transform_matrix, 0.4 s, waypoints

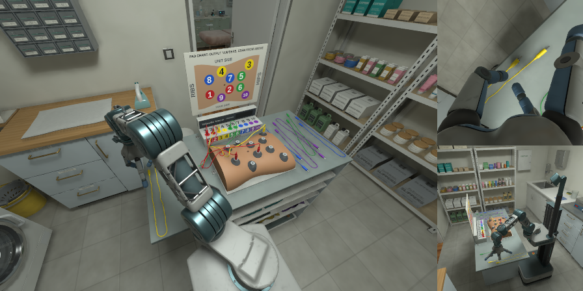R 576 284 970, 0 0 -100, 1 -100 0, 18, tips 0 -19 157, 124 0 138, 0 19 157, -124 0 139. Base. Camera 15 132 1570, 65 -27 -71, -38 -93 0
matrix: 1.000 0.010 -0.003 0.576 0.010 -1.000 -0.001 0.284 -0.003 0.001 -1.000 0.970; gripper: 0.018; thumb: 0.000 -0.019 0.157; index: 0.124 0.000 0.138; middle: 0.000 0.019 0.157; ring: -0.124 0.000 0.139
base: 0.000 0.000 0.000

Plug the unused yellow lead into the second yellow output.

matrix: 1.000 0.023 -0.002 0.597 0.023 -1.000 -0.001 0.285 -0.002 0.001 -1.000 0.896; index: 0.124 0.000 0.139; middle: 0.000 0.018 0.157; ring: -0.123 0.000 0.139
